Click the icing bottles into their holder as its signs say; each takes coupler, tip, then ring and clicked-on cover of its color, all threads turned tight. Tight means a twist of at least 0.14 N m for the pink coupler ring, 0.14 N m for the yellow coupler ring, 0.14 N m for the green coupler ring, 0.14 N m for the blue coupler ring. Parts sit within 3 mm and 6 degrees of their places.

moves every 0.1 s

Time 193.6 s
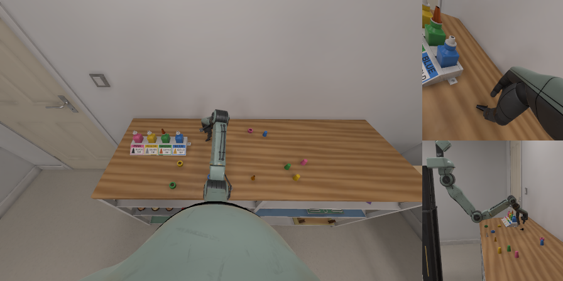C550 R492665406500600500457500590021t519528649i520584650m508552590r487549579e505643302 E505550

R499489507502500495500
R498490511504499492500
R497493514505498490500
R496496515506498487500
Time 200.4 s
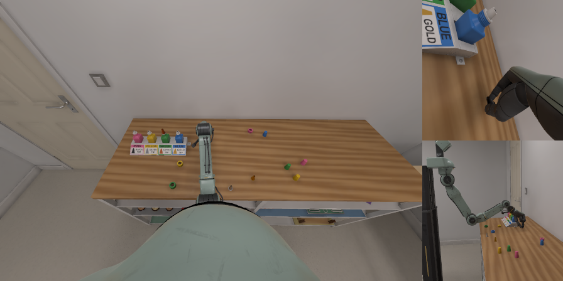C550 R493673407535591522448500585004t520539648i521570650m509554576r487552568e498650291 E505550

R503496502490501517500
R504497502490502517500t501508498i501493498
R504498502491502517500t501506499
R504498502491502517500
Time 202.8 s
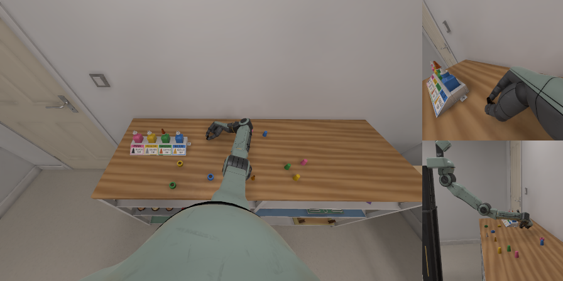C550 R494674407432566468457500591004t520539648i522570650m509554576r487552568e525624319 E505550

hold
hold
R500502500
R500504500
R499506500
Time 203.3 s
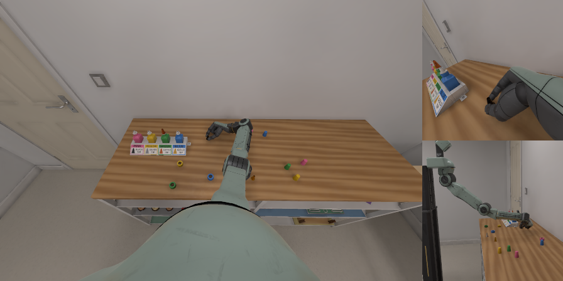C550 R494675407432566468457500590004t520539648i522570650m509554577r487552568e525623319 E505550

R499508500
R499509500
R500509499
R500507500
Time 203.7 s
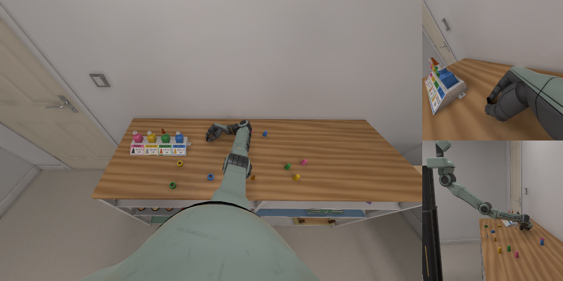C550 R494679407432566468457500590004t520539648i522570650m509554577r487552568e525622320 E505550

R500504500
R500501500
Rt500507498
Rt500508498i501492498
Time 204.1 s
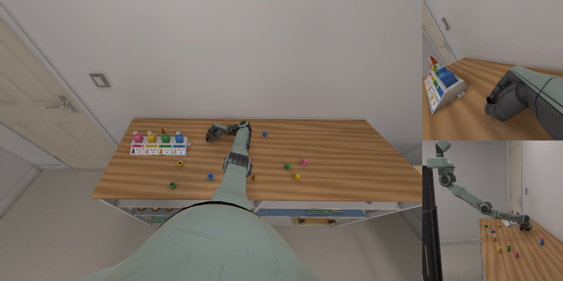C550 R494680407432566468457500590004t521539648i522570650m509554577r487552568e526621321 E505550

Rt500510497i501491497m500500499
R500501500t500508498i501492498
R500502500t500503499i500498499m499500500
Rt500499500i500501500m500500501
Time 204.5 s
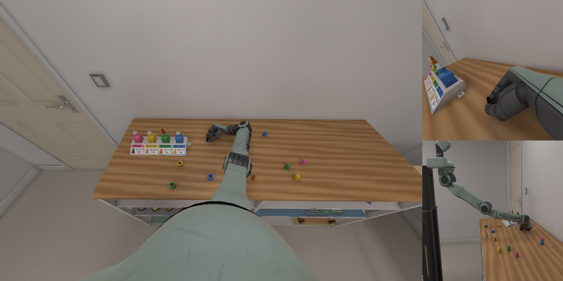C550 R494680407432566468457500590003t521539648i521570650m509554576r487552568e526621321 E505550

Ri500501500
R500500500t500499500i500501500
R500496500t500499500i500501500
R500492500t500497500i500503500
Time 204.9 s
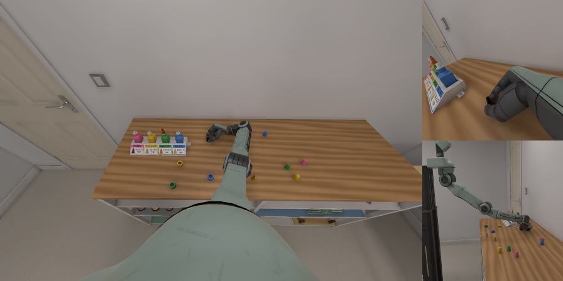C550 R494679407432566468457500591006t521537648i521572650m509554577r487552568e525621321 E505550

R499486500t500493500i499508500m500500502r500499503
R499481499t499494500m499501505r500499506
R500479499t499497500m499499508r500499506
R500479500500500501500t499500500m500500505r500499506
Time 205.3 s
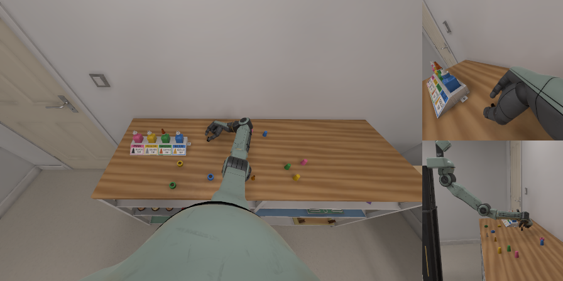C550 R494672407432566468458500591016t520531648i521580650m508554582r487550573e525625318 E505550

R500484500m500498505r500498505
R500491500m500499505r500498505
R500496500r500499503
hold
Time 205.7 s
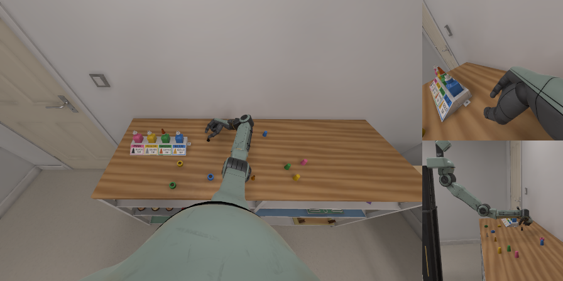C550 R494667407431565468458500591015t519532649i520580650m508552589r487548579e525625318 E505550

hold
R500499500501500498500t500497500i499503500
R500499500502500495500t500494500i499506499
R499498499504500491500
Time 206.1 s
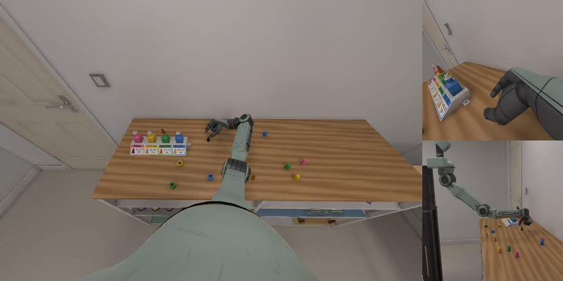C550 R494667407434568469458500591020t519529649i520583650m508552589r487548580e524627317 E505550

R498497499506500488500
R497498499507499485500
R497498499507499483500
R497499499508500483500
